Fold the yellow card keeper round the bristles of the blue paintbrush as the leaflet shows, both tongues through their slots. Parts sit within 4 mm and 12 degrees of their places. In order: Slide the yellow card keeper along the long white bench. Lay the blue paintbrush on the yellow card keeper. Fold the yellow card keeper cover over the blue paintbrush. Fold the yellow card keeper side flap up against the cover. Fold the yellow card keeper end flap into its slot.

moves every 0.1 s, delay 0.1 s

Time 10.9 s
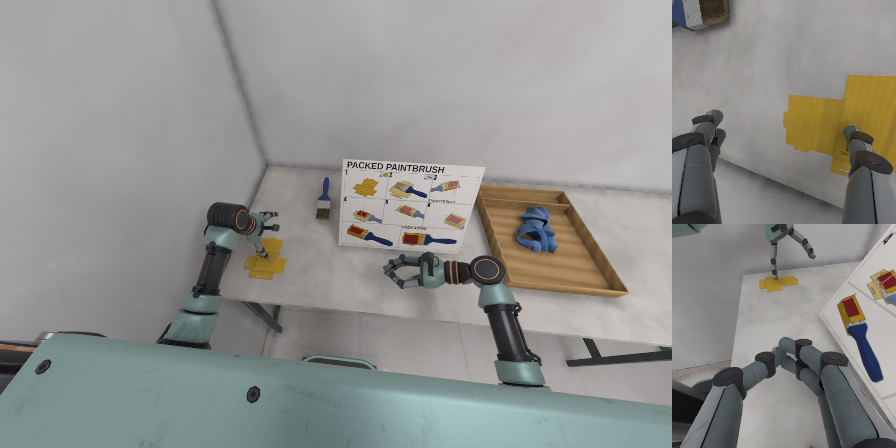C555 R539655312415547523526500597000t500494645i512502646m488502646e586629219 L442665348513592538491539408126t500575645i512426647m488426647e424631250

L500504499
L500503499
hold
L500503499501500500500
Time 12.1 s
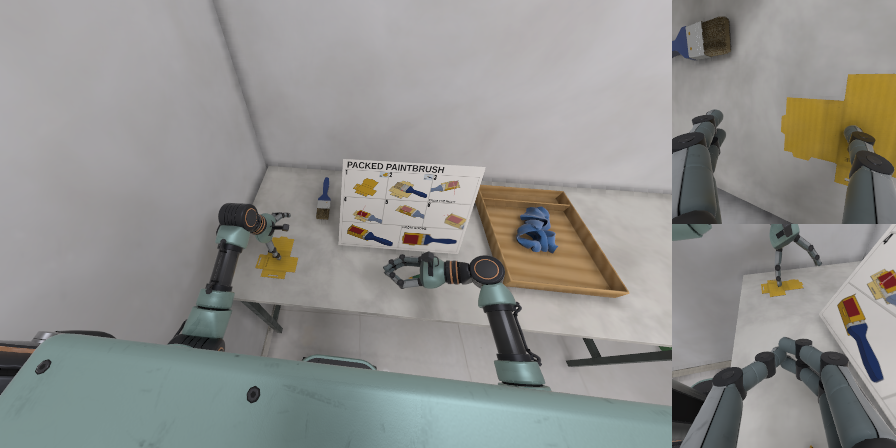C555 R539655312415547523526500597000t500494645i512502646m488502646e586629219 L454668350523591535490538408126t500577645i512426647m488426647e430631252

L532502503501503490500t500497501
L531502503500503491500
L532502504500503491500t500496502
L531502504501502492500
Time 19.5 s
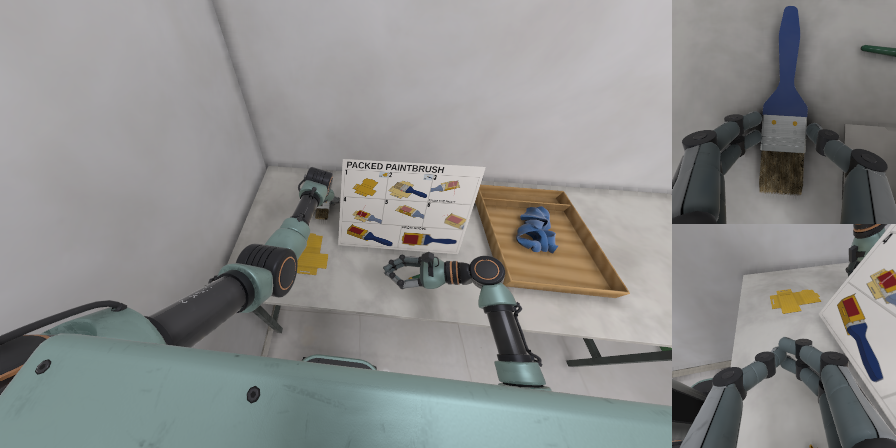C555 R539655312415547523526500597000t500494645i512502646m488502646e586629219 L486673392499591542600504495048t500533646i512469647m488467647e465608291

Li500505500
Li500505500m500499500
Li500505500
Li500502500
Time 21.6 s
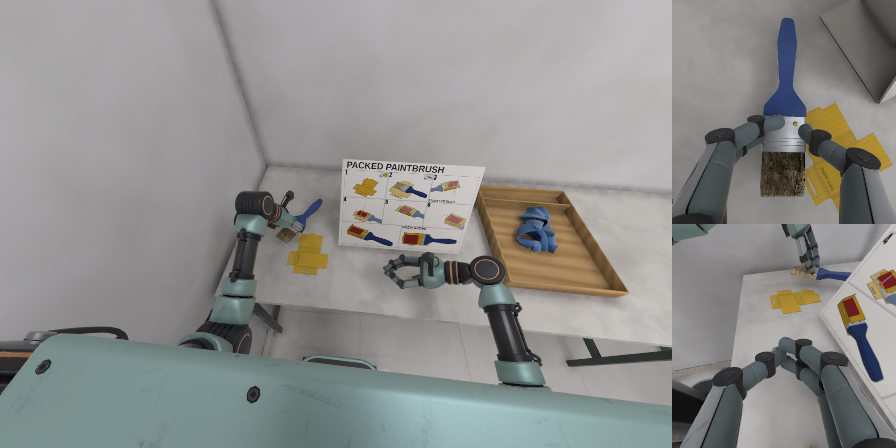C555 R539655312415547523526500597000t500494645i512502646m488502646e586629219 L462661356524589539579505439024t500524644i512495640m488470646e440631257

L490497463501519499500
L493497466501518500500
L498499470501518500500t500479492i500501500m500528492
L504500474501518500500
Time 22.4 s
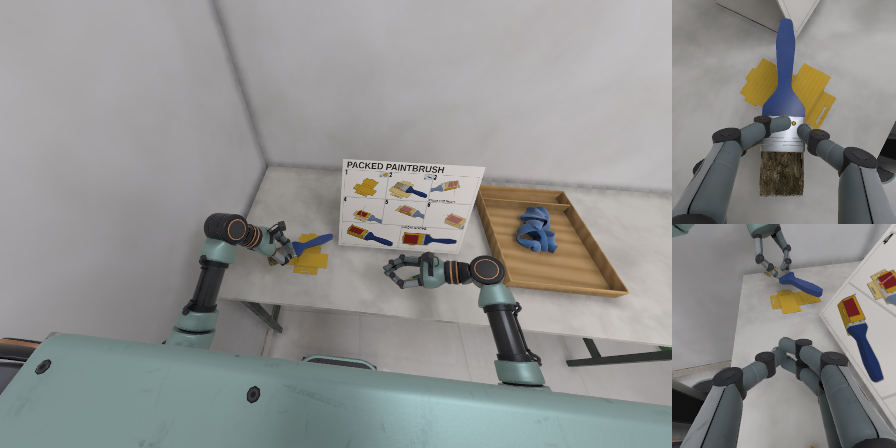C555 R539656312415547523526500597000t500494645i512502646m488502646e586629219 L462660331542587524536508407022t500523644i512499640m488469646e424632242

L525503499501518500500
L527504501501518500500
L528505503501518500500
L529507505501517500500
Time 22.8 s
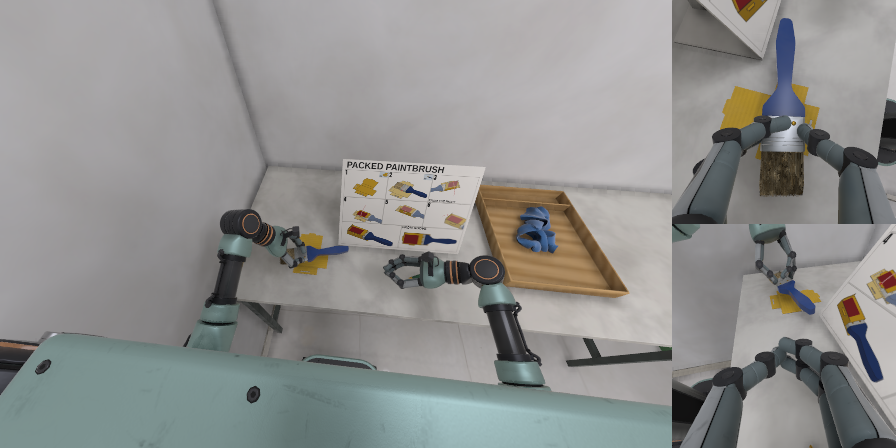C555 R539656312415547523526500597000t500494645i512502646m488502646e586629219 L473662330547587513509510401022t500523644i512499640m488469646e436633246

L522509504501513500500
L511511501501507500500
L502510500
L499506499
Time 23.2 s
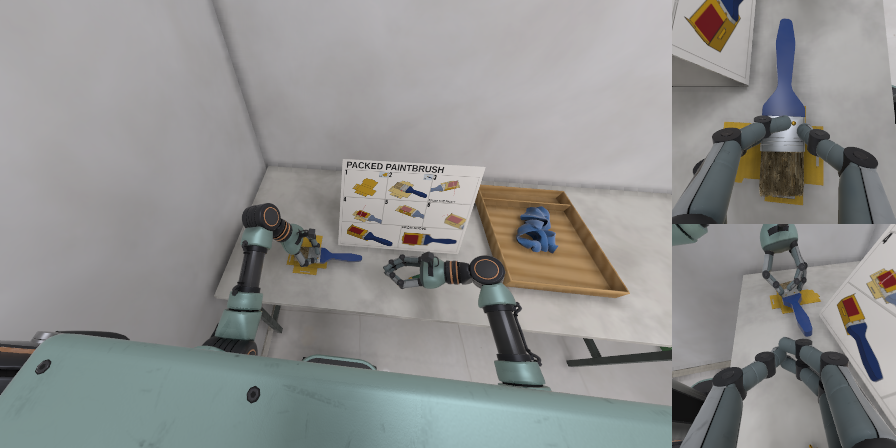C555 R539656312415547523526500597000t500494645i512502646m488502646e585629219 L482666331549587505490511401022t500523644i512499640m488469646e446632251

L499503499
hold
hold
hold
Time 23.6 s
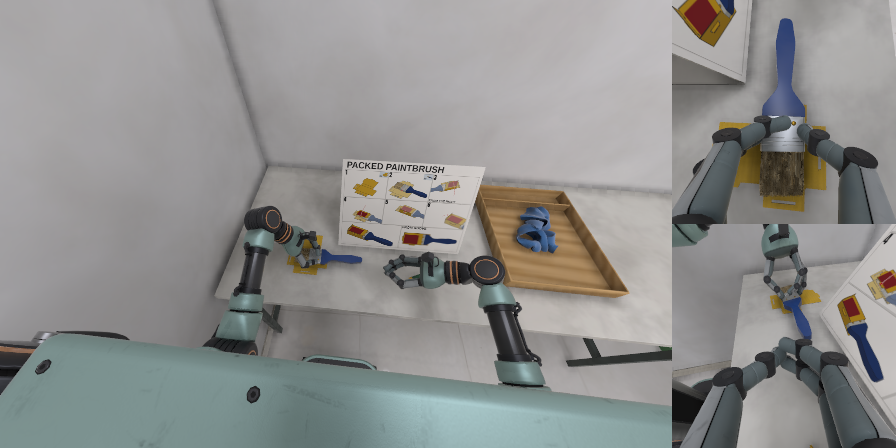C555 R539656312415547523526500597000t500494645i512502646m488502646e586629219 L482668332549587505490511401022t500523644i512499640m488469646e446632251

hold
hold
hold
hold
hold
hold
hold
hold
hold
hold
hold
hold
hold
hold
hold
hold
hold
hold
hold
hold
hold
hold
hold
hold
hold
hold
hold
hold
hold
hold
hold
hold
hold
hold
Lt500479492i500501500m500529491
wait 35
L500500499
L500504498500501498500
L501507497500502497500
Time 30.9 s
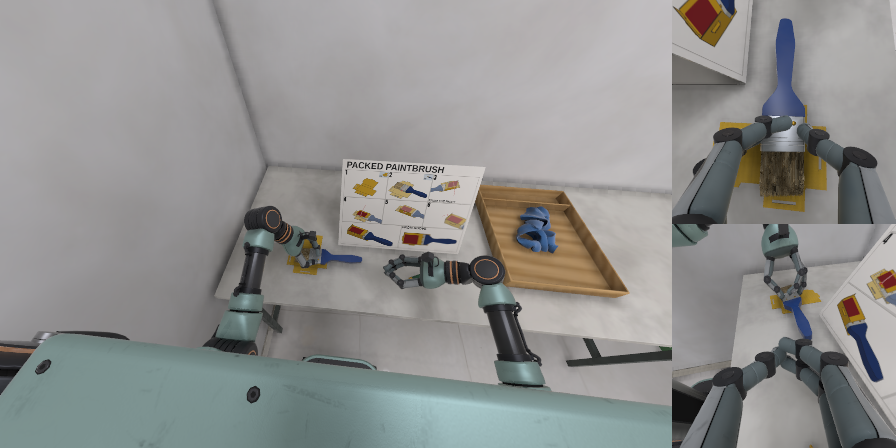C555 R539656312415547523526500597000t500494645i512502646m488502646e586629219 L482668332549587505490511401021t500523645i512500640m488469646e446632251

L500507498500502498500
L500506499
L500504499
L500505499
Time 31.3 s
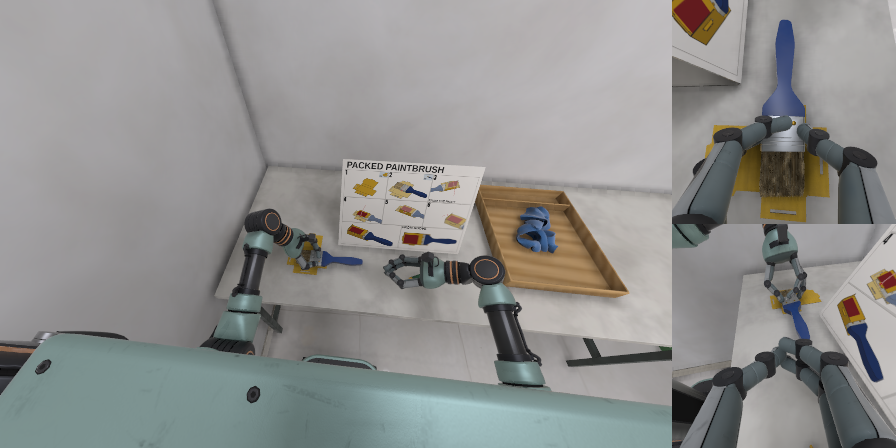C555 R539655312415547523526500597000t500494645i512502646m488502646e586629219 L483671331552586504488511401021t500523645i512500640m488469646e445633251

hold
hold
hold
hold
hold
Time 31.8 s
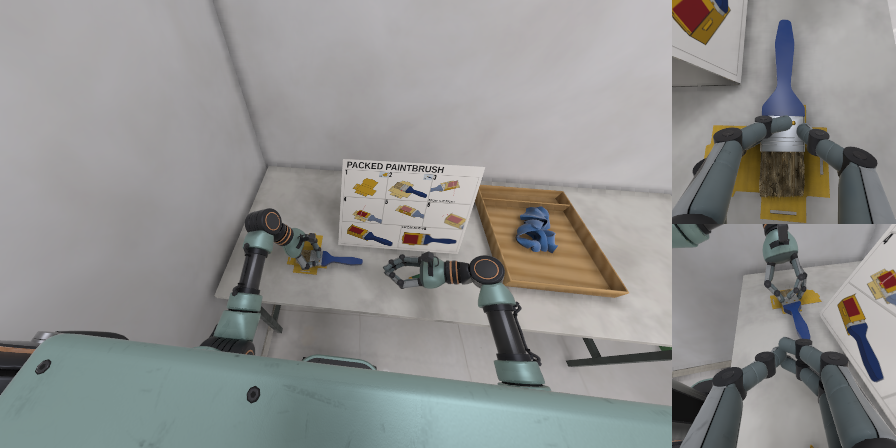C555 R539656312415547523526500597000t500494645i512502646m488502646e586629220 L483671332552586503488511401021t500523644i512500640m488469646e445632252

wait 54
Lt500480493i500501500m500530491
hold
hold
hold
hold
hold
hold
hold
hold
hold
hold
hold
L499502500496500500500
L499500500493500501500
L499500500494501501500
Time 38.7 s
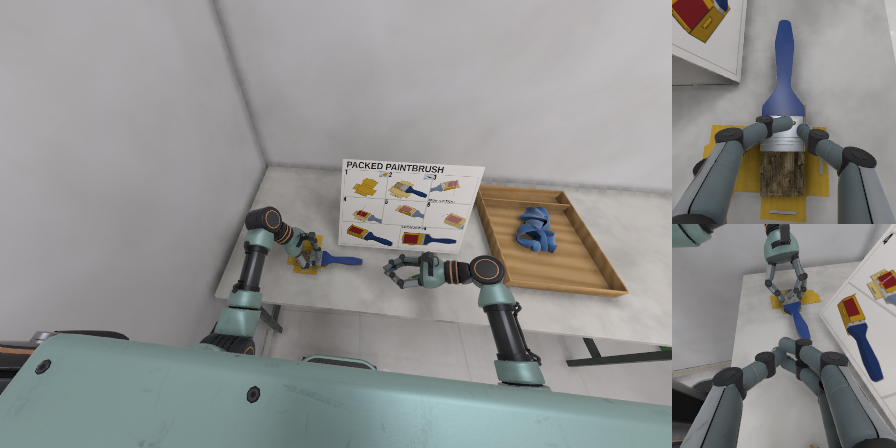C555 R539655312415547523526500597000t500494645i512502646m488502646e586629219 L483671332551586498488505401021t500523645i512501640m488469646e445632254

L500500500496501500500t500478491m500530490
L500501499498500500500
L499500499499500500500
hold
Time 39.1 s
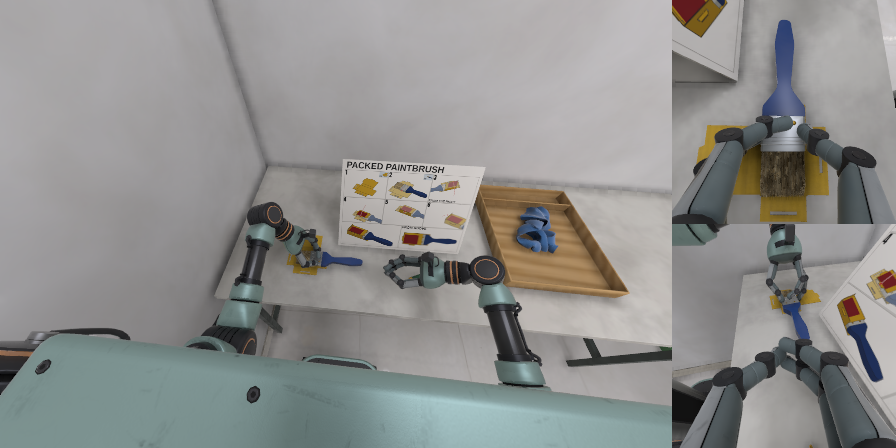C555 R539655312415547523526500597000t500494645i512502646m488502646e586629219 L483671332551586494487501401021t500523645i512501640m488470646e445631257

hold
L500500499
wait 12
Lt500486496m500519496
Lt500498500m500503500
Lt500501500i500499500m500499500
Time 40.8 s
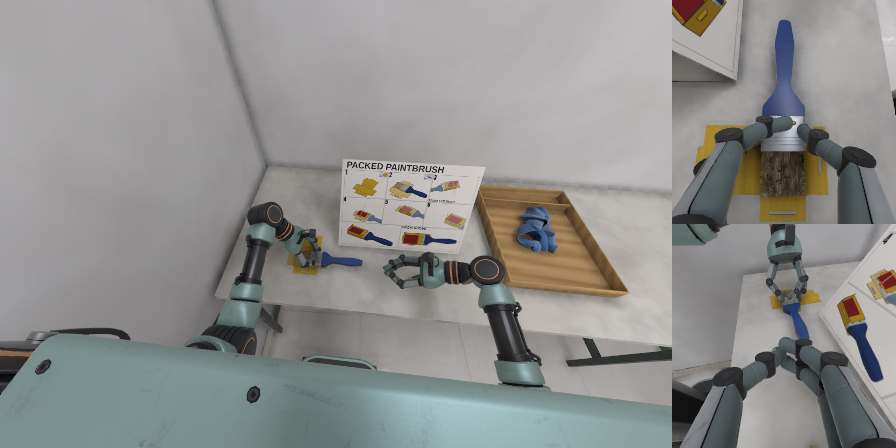C555 R539655312415547523526500597000t500494645i512502646m488502646e586629219 L483671332551586494487501401021t500523645i512501640m488470646e445631257

Lt500503500i500497501m500498500
Lt500504500i500496501m500497500
Lt500508500i500489502m500494500
Lt500518500i500472505m500487500
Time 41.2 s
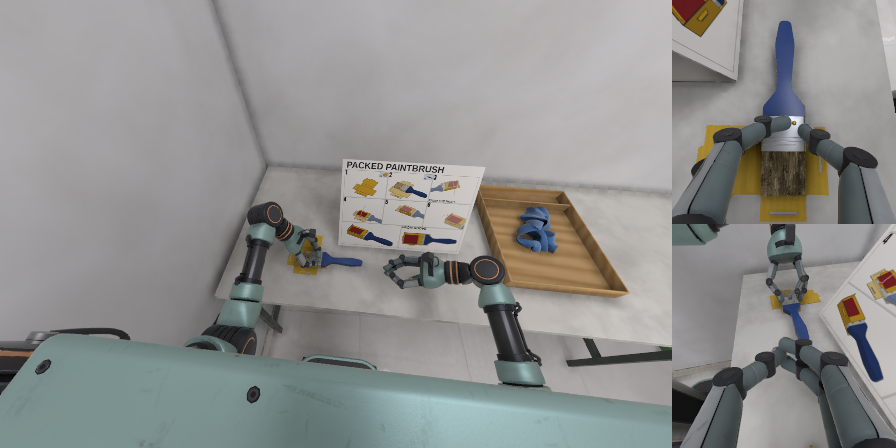C555 R539656312415547523526500597000t500494645i512502646m488502646e586629219 L483671332551586494487501401024t500524645i512499640m488467647e445631257

Lt500520500i500474505m500490500
L500500499500500500500t500514500i500475504m500496500
Lt500502501i500485502m500502500
L499496500t500497501i500491501m500505500
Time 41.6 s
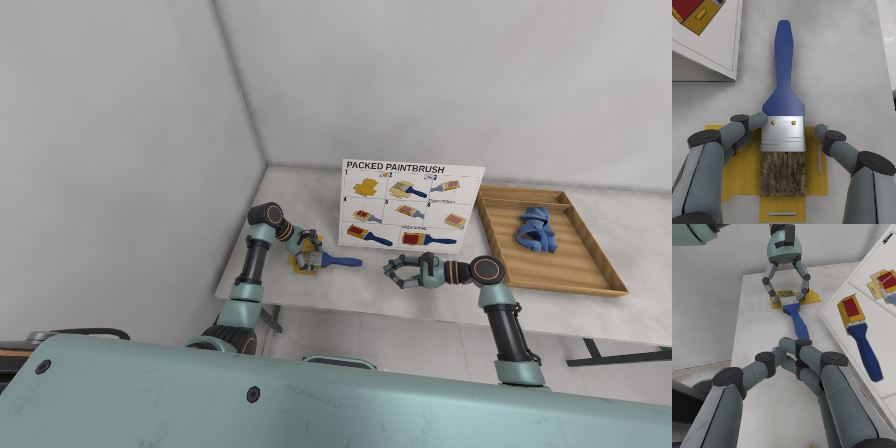C555 R539655312415547523526500597000t500494645i512502646m488502646e586629219 L483672331551586494487500401062t500543645i512471646m488456647e445631256

L497488500t500496500i500495500
L496482500
L497483500
L497487499
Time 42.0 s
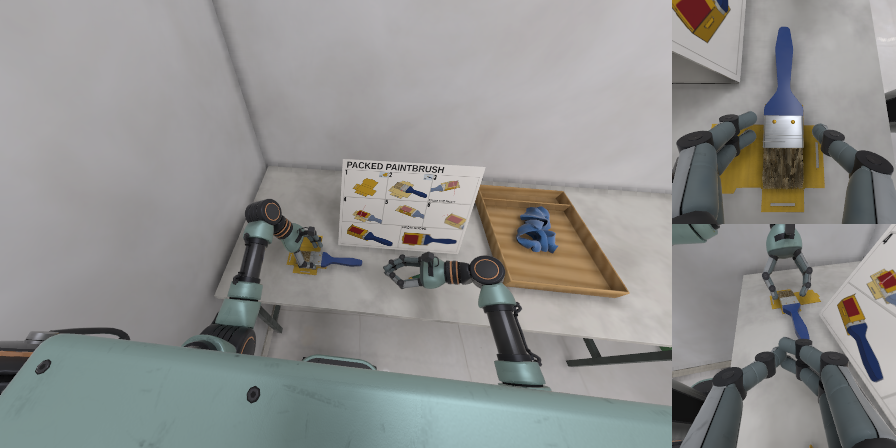C555 R539655312415547523526500597000t500494645i512502646m488502646e586629219 L482668332551586494487500401062t500540646i512462647m488461647e444631257

L498492499
L499496500
hold
L499499499
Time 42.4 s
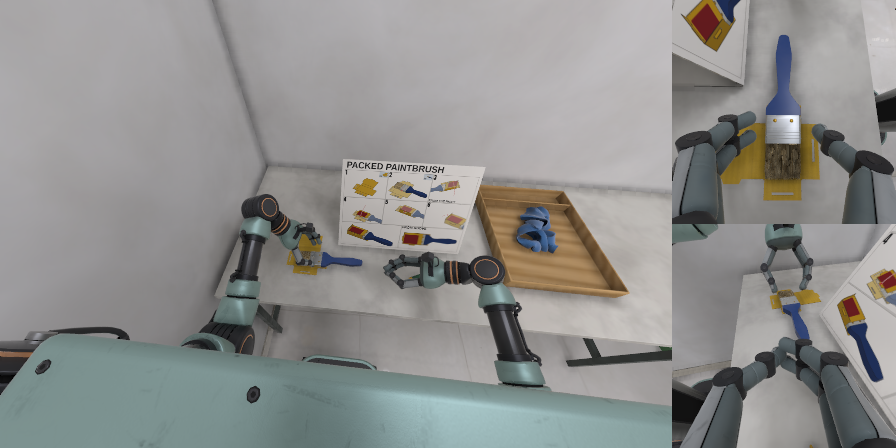C555 R539655312415547523526500597000t500494645i512502646m488502646e586629219 L481664332551586494487500401061t500540645i512462647m488461647e444631258

hold
hold
L500499499
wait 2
L501500500
hold
L500499499
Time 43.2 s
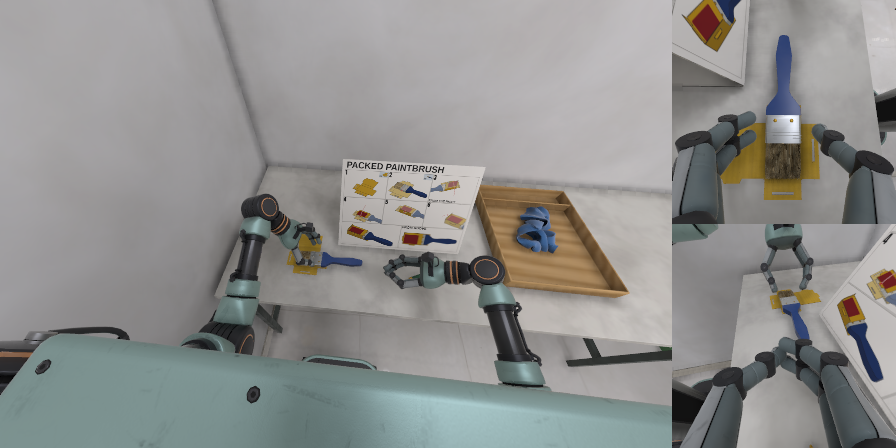C555 R539655312415547523526500597000t500494645i512502646m488502646e586629219 L481664332551586494487500401061t500540645i512462647m488461647e444631258

hold
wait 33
B499501500
B491509498
B480520494
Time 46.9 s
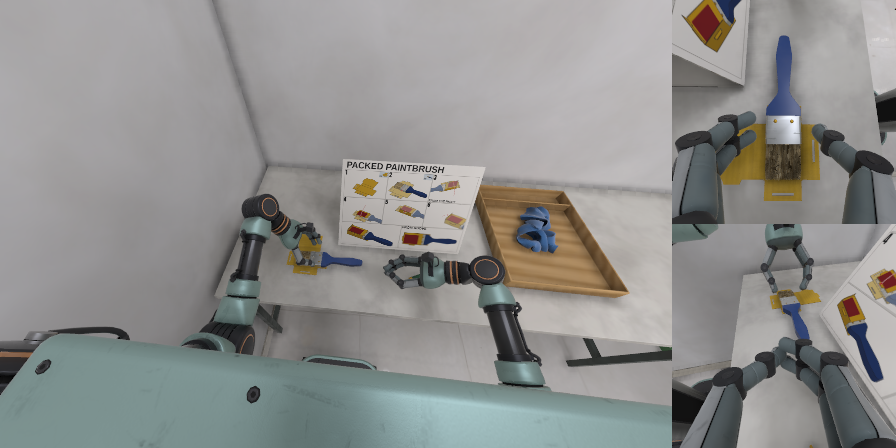C555 R539656312415547523526500597000t500494645i512502646m488502646e586629219 L481664332551586494487500401061t500540645i512462647m488461647e444631258

B470529492
B467532492
B470530492
B479521494
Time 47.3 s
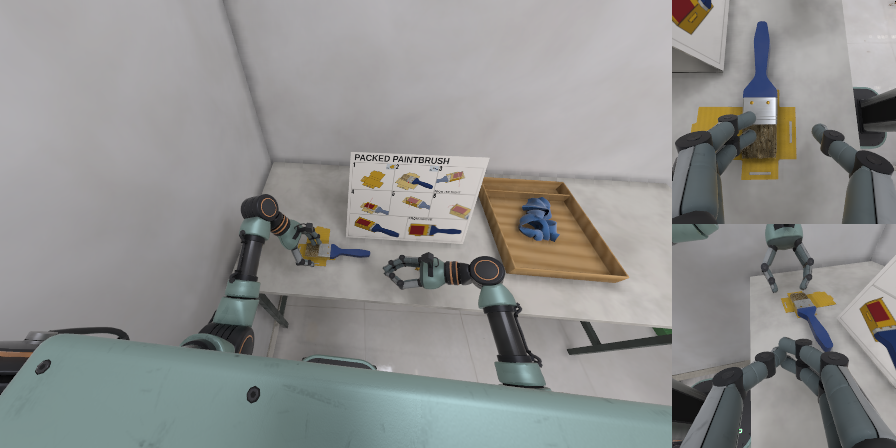C555 R539655311415547523526500597000t500494645i512502646m488502646e586629218 L481664331551586494487501401061t500540645i512462647m488461647e444631258

hold
hold
hold
hold
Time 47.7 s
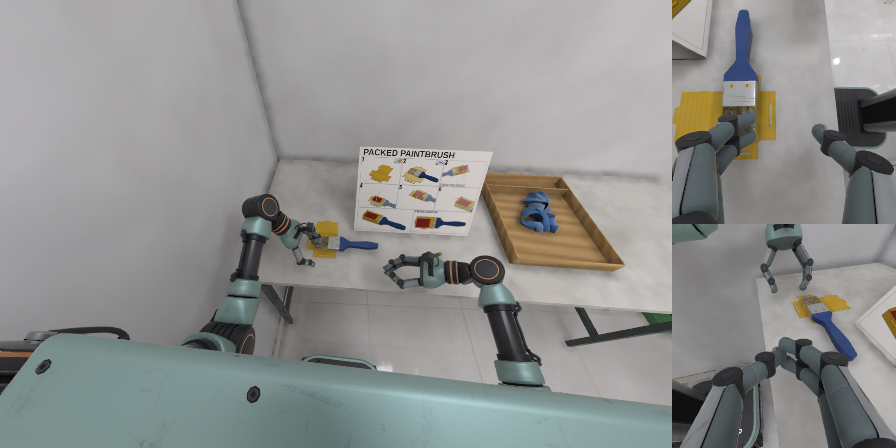C555 R540655312415547523526500597000t500494645i512502646m488502646e587629220 L482664332551586494487501401061t500540645i512462647m488461647e445631259

hold
hold
hold
hold
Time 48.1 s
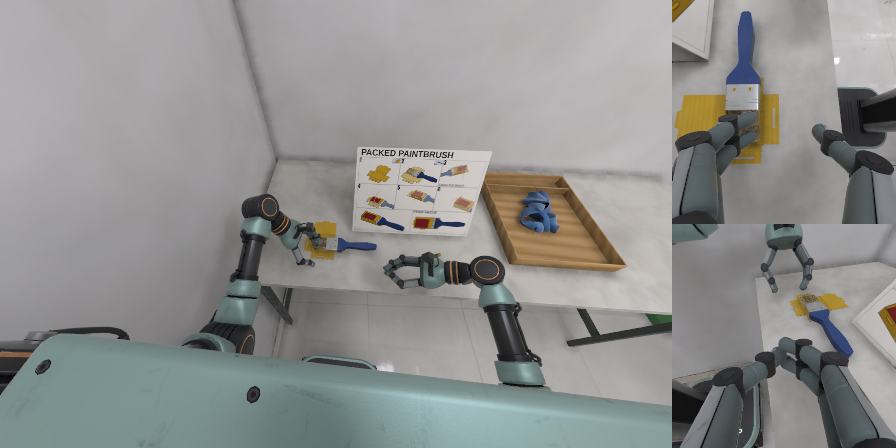C555 R539655312415547523526500597000t500494645i512502646m488502646e586629219 L482664332551586494487500401061t500540645i512462647m488461647e444631258

hold
hold
hold
hold
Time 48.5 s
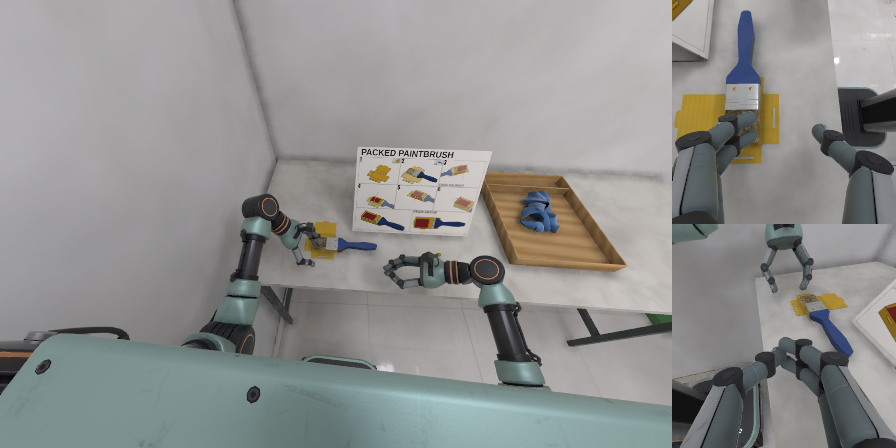C555 R539656312415547523526500597000t500494645i512502646m488502646e586629219 L481664332551586494487500401061t500540645i512462647m488461647e444631258

hold
hold
hold
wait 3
L500499500500499500500t500499500i500501500m500501500
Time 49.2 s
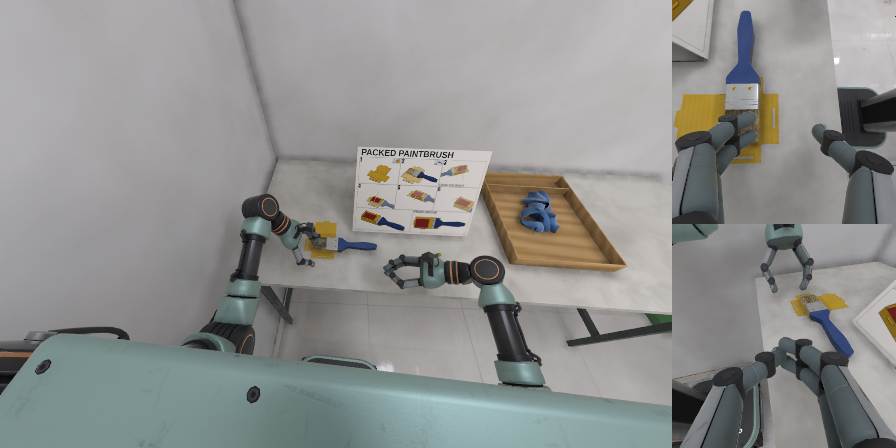C555 R539656312415547523526500597000t500494645i512502646m488502646e586629219 L481664332551586494487500401061t500540645i512462647m488461647e444631258

R498500501 L501499505498494500500t500491500i500509500m500509500
R496500504500499500500 L503499511495489500500t500488500i500512500m500512500
R493501507500498500500 L504499515494486500500t500488500i500512500m500512500
R491501509500498501500 L504500517494485500500t500488500i500512500m500513500
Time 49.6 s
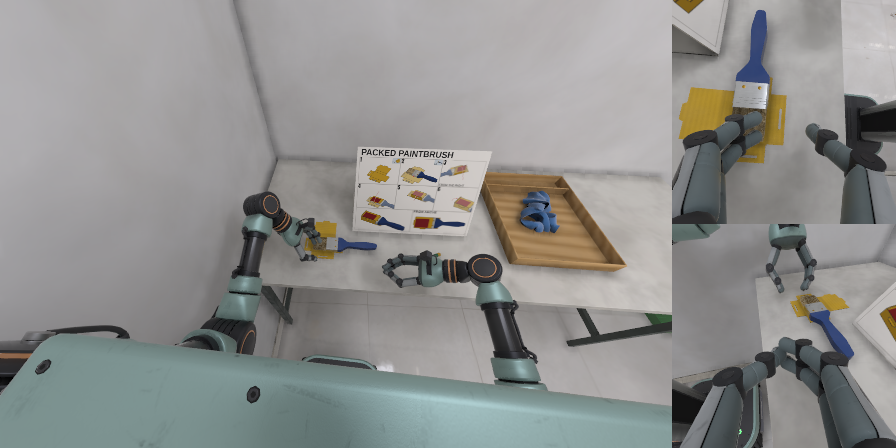C555 R538656313415547522525500597000t500494645i512502646m488502646e584630220 L482664335552586495498495400044t500531646i512470647m488470647e444630260

R488501511500497501500 L504499518494484500500t500497499i500503499m500503499
R486501513501496501500 L504499517493483500500t500489497i500509498m500510498
R485502515501496501500 L504499518493483500500t500498500i500501500m500502500
R485503516500496500500 L504499517493483500500t500490498i500508499m500509498
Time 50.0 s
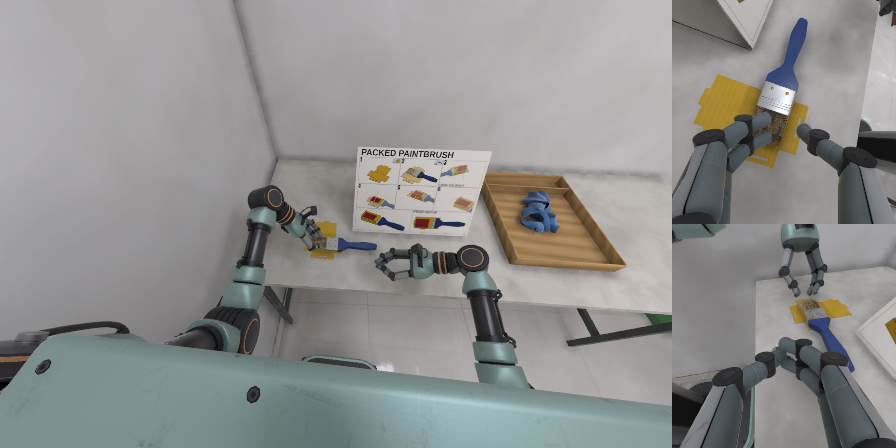C555 R533657318413545518520500598000t500494645i512502646m488502646e578632227 L484664343552585499522485404024t500520644i512479646m488480646e446629265

R485503516500496500500 L505499517494484500500t500501502i500501501m500500501
R485503516500496501500 L505499517494483500500t500495499i500505499m500505499
R485502516500496501500 L505499517494483500500t500503501i500499501m500498501
R485502515500496501500 L504498517494484500500
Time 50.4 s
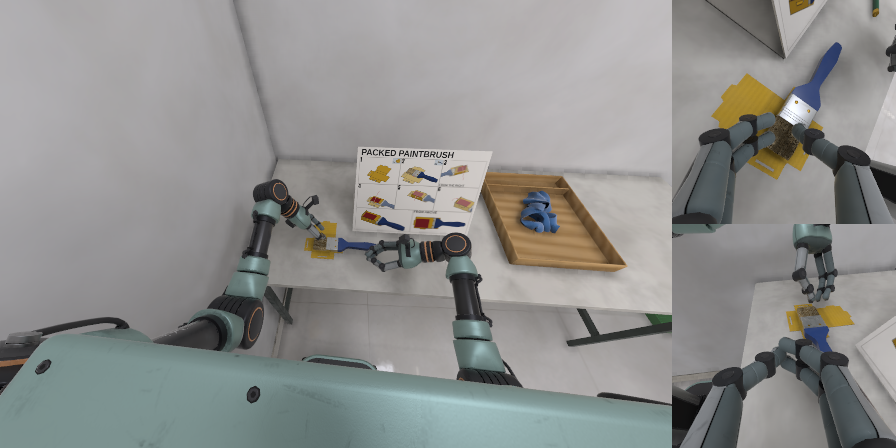C555 R526659326411544512514500599000t500494645i512502646m488502646e570632238 L486664351552585503546476414016t500517644i512483646m488484646e448626270

R485502515500497501500 L504499517493484500500i500498501
R485502515500497500500 L504499517493484500500t500502501
R485502516501496500500 L505499517494484500500
R485502516501496501500 L505499517494483500500
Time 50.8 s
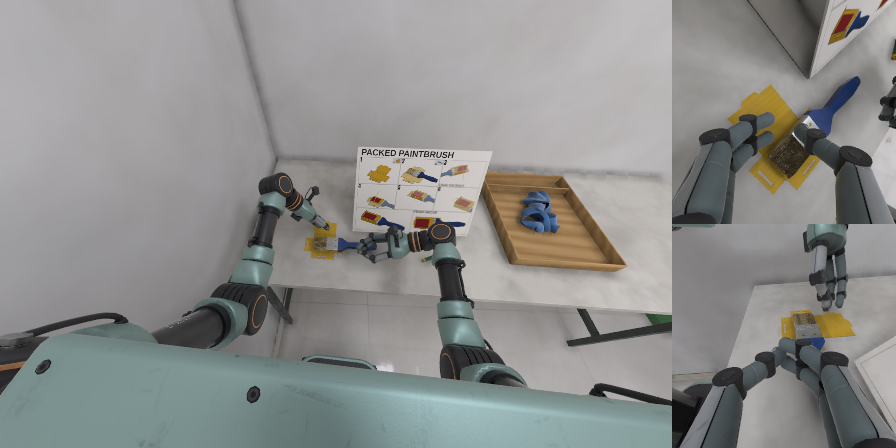C555 R520660332410543507508500600000t500494645i512502646m488502646e565630248 L488664359551586507564467431021t500520645i512482647m488482647e449623276

R485502516500496501500 L505498517494483500500
R485502515500497501500 L505498517494484500500
R486502514500497501500 L505499517493484500500
R488502512500497500500 L504499517494483500500
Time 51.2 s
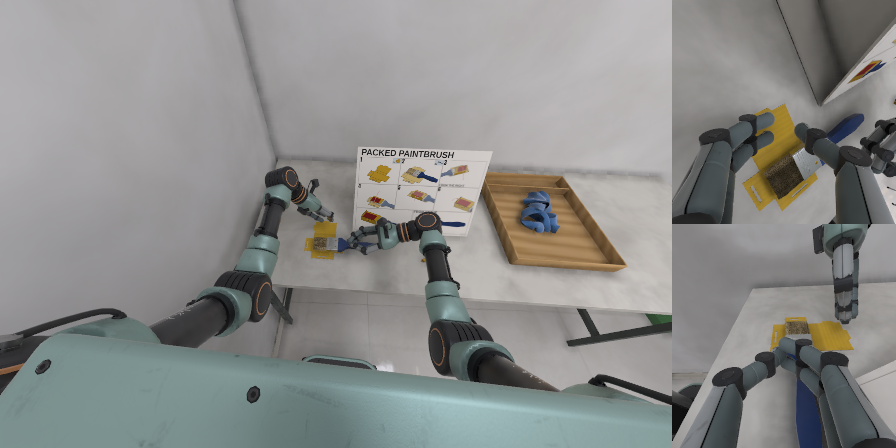C555 R513661339409541502502500600000t500494645i512502646m488502646e560627258 L491664367549587511579461452022t500520646i512482647m488481647e452619281

R490501511501497500500 L504498517494483500500
R492501508 L505498516494485500500
R495500504500499500500 L504498514495487500500
R497499502 L503499509496490500500
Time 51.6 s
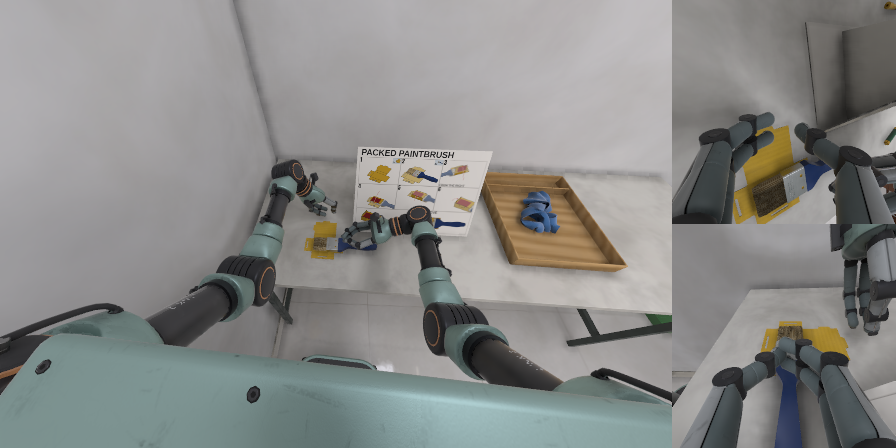C555 R509662344409541499499500600000t500494645i512502646m488502646e558623266 L493664375546588513588458476022t500520646i512482647m488481647e454614287

L502499505498494500500
L501499502499497500500
R500499499
hold
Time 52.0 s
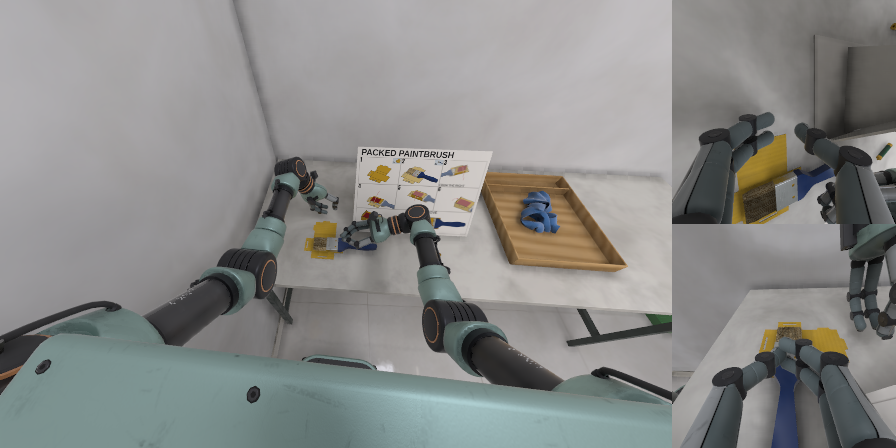C555 R508662344409541498498500600000t500494645i512502646m488502646e558622267 L493664378545588514589457485022t500520646i512482647m488481647e455612290

L500499499
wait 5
L499499498
hold
hold
